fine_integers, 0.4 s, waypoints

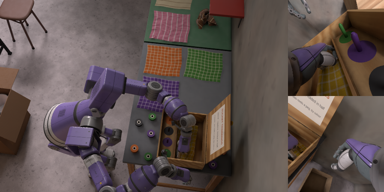R 601 -283 973, 0 0 -100, 100 0 0, 22, tips 15 29 125, 21 65 126, 4 66 125, -13 66 122. L 598 -82 797, 0 -5 -100, -1 100 -5, 0, tips 32 -78 94, 29 -110 121, 5 -40 64, -10 -37 59. Base. Camera 485 -729 2583, -8 48 -87, 99 14 -1
60093,-28311,97250,-22180,-22229,35,2165,1489,2853,12462,2072,6484,12557,430,6552,12525,-1296,6550,12163,59837,-8160,79702,-150,31396,-715,0,3239,-7827,9434,2885,-10966,12141,519,-3977,6415,-953,-3743,5913,0,0,0

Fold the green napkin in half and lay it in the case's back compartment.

60120,-28323,97230,-22177,-22227,34,2185,1488,2807,12467,2111,6460,12553,433,6557,12522,-1299,6555,12160,61608,-7171,86890,-122,31387,-593,0,3231,-7834,9438,2918,-10963,12182,521,-3978,6405,-941,-3697,5912,1,4,0
